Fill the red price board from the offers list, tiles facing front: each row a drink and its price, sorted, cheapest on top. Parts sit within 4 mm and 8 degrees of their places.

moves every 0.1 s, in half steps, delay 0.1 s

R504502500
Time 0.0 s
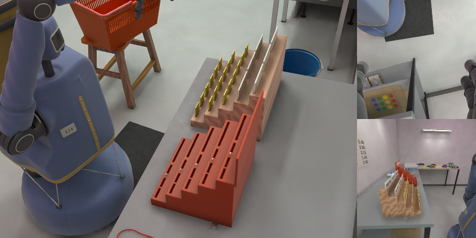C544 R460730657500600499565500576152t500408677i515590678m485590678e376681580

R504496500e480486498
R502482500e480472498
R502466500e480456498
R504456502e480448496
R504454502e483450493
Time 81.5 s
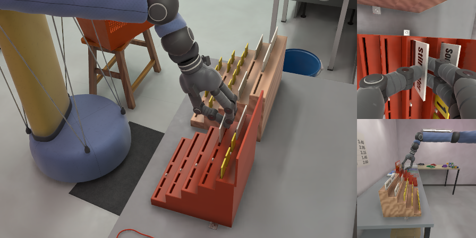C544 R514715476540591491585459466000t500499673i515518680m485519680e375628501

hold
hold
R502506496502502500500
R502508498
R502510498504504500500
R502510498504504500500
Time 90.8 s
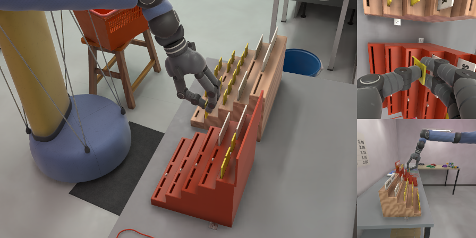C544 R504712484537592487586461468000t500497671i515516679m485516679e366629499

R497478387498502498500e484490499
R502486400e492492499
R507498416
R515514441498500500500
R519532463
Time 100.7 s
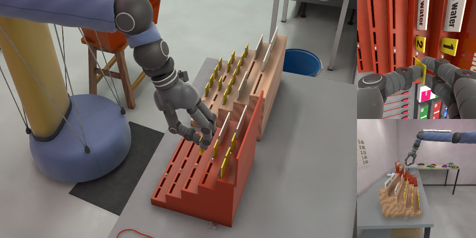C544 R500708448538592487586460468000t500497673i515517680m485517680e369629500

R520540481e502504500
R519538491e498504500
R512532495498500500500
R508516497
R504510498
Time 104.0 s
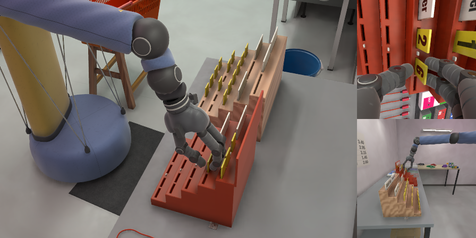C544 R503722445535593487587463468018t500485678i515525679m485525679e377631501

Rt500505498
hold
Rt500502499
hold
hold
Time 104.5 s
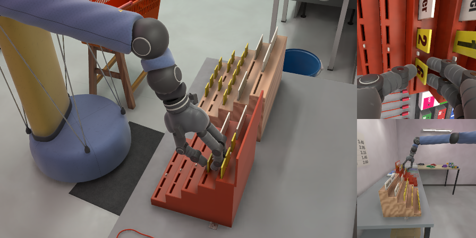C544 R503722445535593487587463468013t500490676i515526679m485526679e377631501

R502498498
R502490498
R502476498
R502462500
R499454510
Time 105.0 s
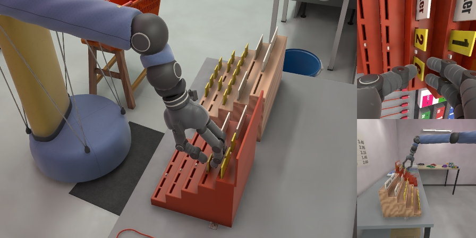C544 R503716446535593487587463468013t500490676i515526679m485526679e377629501

R496458526e464478495
R496476552
R502492576
R510510595i500500499m500500499
R518516606
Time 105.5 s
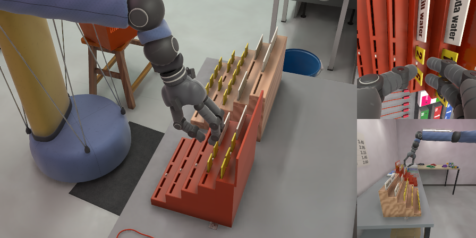C544 R503710461535593487587463468013t500490676i515526678m485526678e371627500

R523520610e484502497
R525520610502500500500i500501500e492496499
R525522610
R525522610
R525520608
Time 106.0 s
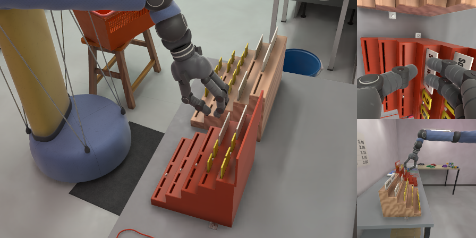C544 R508714490535593486587463467013t500490676i515526678m485526678e373628501

R525520608e516496503
R530522605e524492506
R535524595e531490509
R534532575e529496508
R532536553
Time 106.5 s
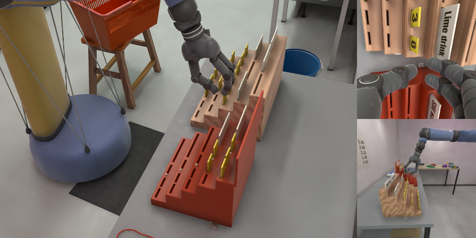C544 R516719516535593486587463467013t500490676i515526678m485526678e383626503

R522546526
R509550507
R504546498
R502540498500500498500
R502528498
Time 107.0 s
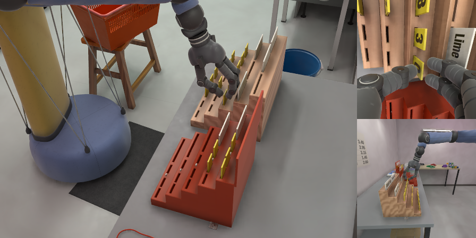C544 R518730520535593487587463467013t500490676i515526678m485526678e388630504

R500518496
hold
hold
R502506498
hold
Rt500510494i500495501m500495501
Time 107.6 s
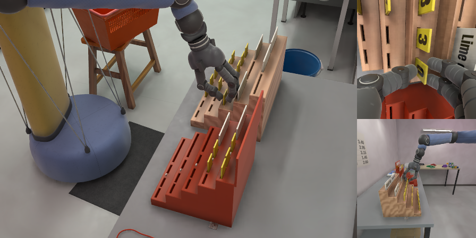C544 R518732520535593487587462467013t500490676i515526678m485526678e387631504

hold
Ri500495501m500495501
Ri500493500m500493500
Rt500502500i500493500m500493500
Ri500493499
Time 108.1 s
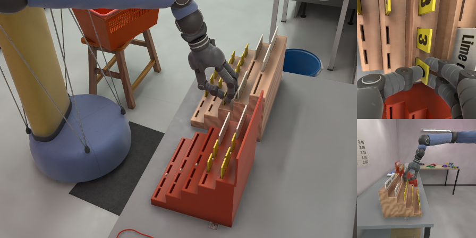C544 R518732520535593487587462467000t500499670i515520679m485520679e387630504

Rt500503501i500492499m500493500
Rt500504500i500492498m500491498
Rt500505499m500489497
Ri500492498m500488496
Rt500506496
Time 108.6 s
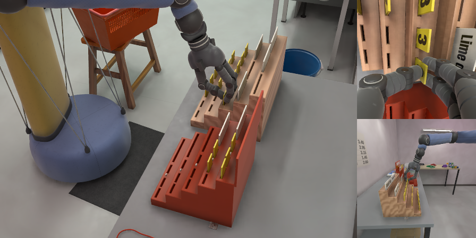C544 R518731520535593486587462467000t500498673i515519680m485518680e387630504

hold
hold
R502502498
R500494498
R500476498e484484497
R498460498e482478497
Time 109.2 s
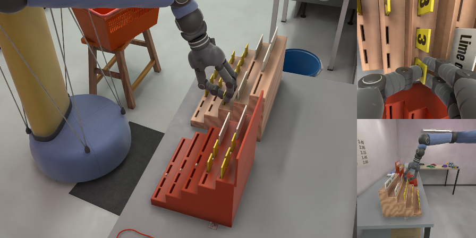C544 R518730520535593487587462467000t500498672i515518680m485517680e387629504

R492448495e472480494
R485448487e463484491
R475456466e453488488
R468468445
R468480421
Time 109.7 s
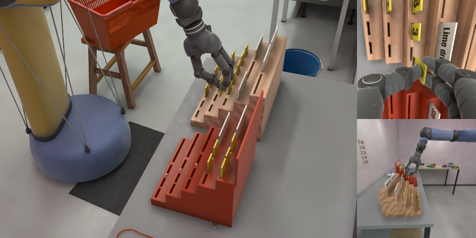C544 R514717516535593487587462467000t500498672i515518680m485517680e379626502

R470488403
R474490396
R476492394e449504490
R478492394e454498492
R478490394
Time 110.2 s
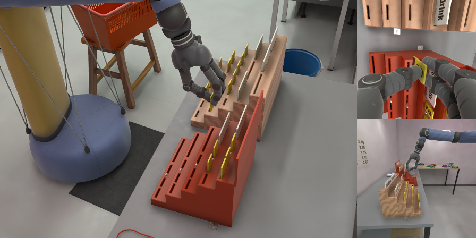C544 R506712491535593487587463467000t500498672i515518680m485517680e369627500

R478490394498500500500
R479492392
R477492392
R478490394e478496498
R480490394e486496499
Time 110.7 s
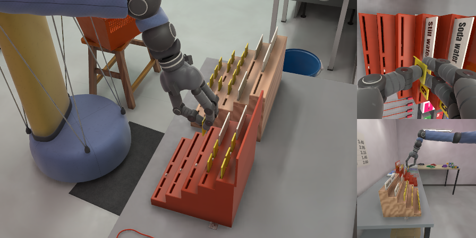C544 R500708463536593487587462468000t500498672i515518680m485517680e366628499

R484490396e494498500
R487500407e502498500
R496510421498500500500e504496502
R506524444
R515536465
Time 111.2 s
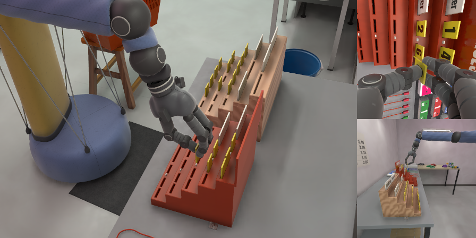C544 R496707440536592487587462468000t500498672i515518680m485517680e372627500

R517540483
R515540491
R512528495
R508518497
hold
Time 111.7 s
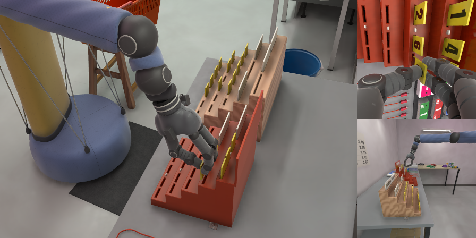C544 R500715436536592487587462468000t500498672i515518680m485517680e376629501

R502506498
hold
hold
hold
R502506496500498500500
R502508496500496500500
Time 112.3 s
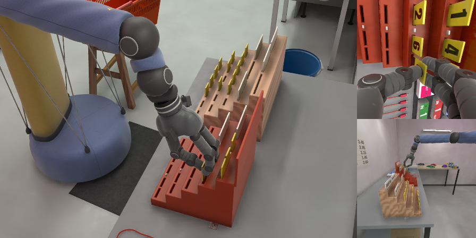C544 R500715436536592487587461469000t500498672i515518680m485517680e376629501

R504510496500494500500
R504510498500494500500
R504508498
R502508498
R502510498
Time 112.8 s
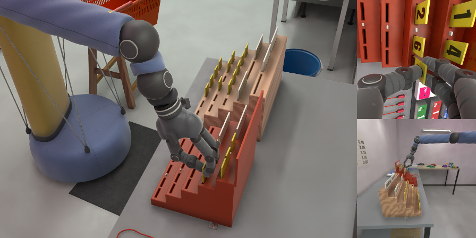C544 R500717436537592488588461472000t500498672i515518680m485517680e377630501

R502512498
R502514498
R502514498
R502516498
R502516498
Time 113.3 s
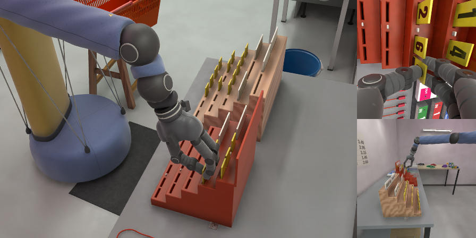C544 R500719436537592488588461472000t500498672i515518680m485517680e377631501

R502516498
R502516498
R502514498
hold
hold
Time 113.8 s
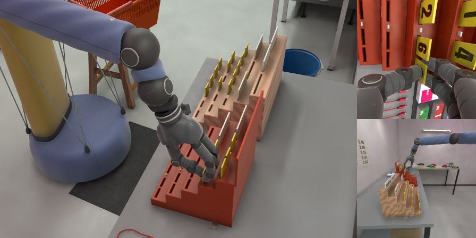C544 R500721436537592488588461472000t500498672i515518680m485517680e377632501

Rt500496502i500503500m500506500
Rt500486506i500506499m500505499
Rt500483507m500505499
Ri500506499m500506499
Rt500501500m500506500
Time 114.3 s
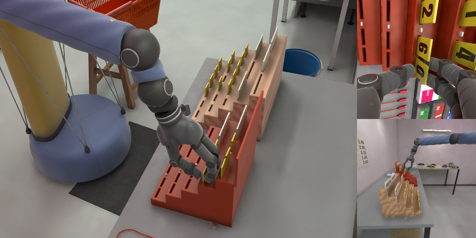C544 R500722436537592488588461472018t500482679i515524679m485523679e377632501

Rt500506497i500502499m500504499
Rt500507497
hold
hold
R502498498t500501500
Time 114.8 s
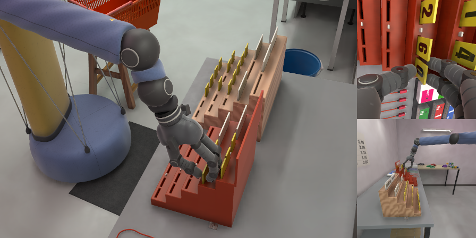C544 R500722436537592488588461472014t500489676i515526678m485526678e377632501

R502490498t500501500
R502474500
R502462502e480476498
R501454510e478478496
R502454522e470480496
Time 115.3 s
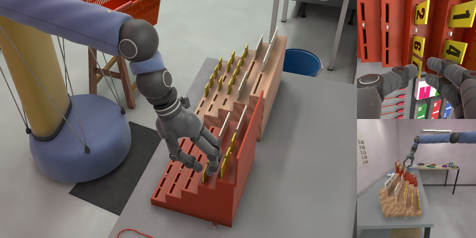C544 R500713437537592488588461472014t500490676i515526678m485527678e376629501

R506466545
R517480570
R531488589
R541496596502502502500
R548498598e502490502
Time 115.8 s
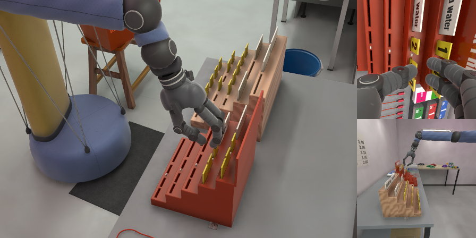C544 R505707456537592487588461471014t500490676i515526678m485527678e373627501

R548498600e508490503
R548498600e512486505
R548498600
R550498598
R550496598502500500500
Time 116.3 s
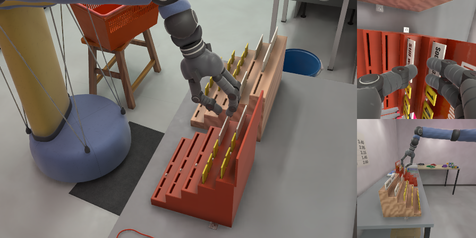C544 R517705482536592487588462471014t500490676i515526678m485527678e380624503

R548498598502502500500
R550496598e533480513
R550498598
R550496598
R548500598
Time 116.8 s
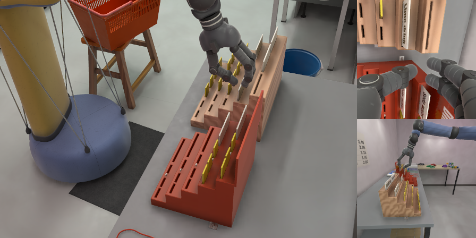C544 R529703509536592487587462470014t500490676i515526678m485527678e393620507

R548498598e546480522
R548498598e552478526
R548498598500502500500e552480528
R548498598e554484530
R550498596e557482535
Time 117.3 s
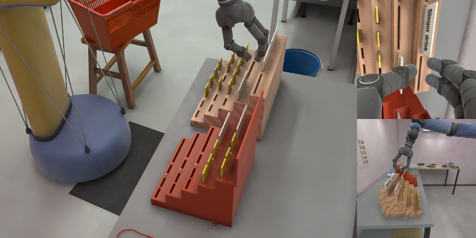C544 R541701536536592486587462469014t500490676i515526678m485527678e409616516

R550498596502500502500e557484537
R550500596e559484541
R553500592502502500500e561482545
R555502585
R553512566
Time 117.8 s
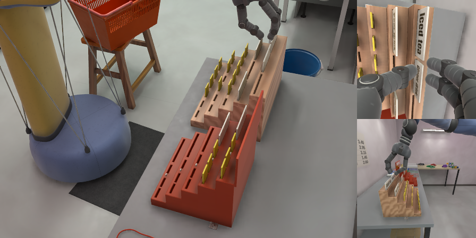C544 R555700561535593487587463467014t500490676i515526678m485527678e427612528

R545526546
R528540522
R513546507
R504548498
R502542498e494506494
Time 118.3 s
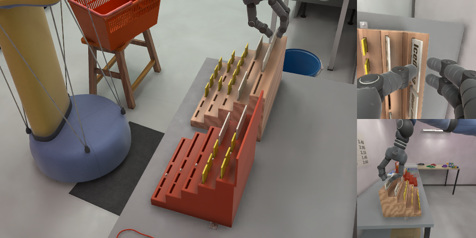C544 R561709568535593487587463467014t500490676i515526678m485527678e435617533

R502528498e496502496
R500516498e493500493
hold
R502506496
hold
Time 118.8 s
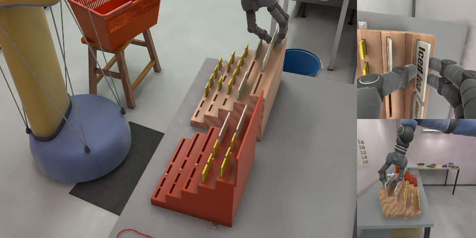C544 R561712568535593487587462468014t500490676i515526678m485527678e435618533

hold
Rt500510494i500494500m500494500
Ri500494501m500495501
Ri500494500m500495501
Ri500493500m500494501
Rt500503499i500493499m500493499
Rt500504500i500493500m500492499
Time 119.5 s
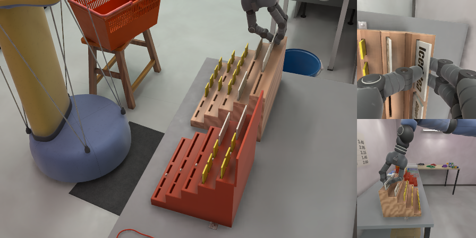C544 R561712568535593487587462468000t500498671i515520679m485520680e435618533

Ri500492499m500491498
Rt500505499i500491498
Ri500488496
Rt500506497
hold
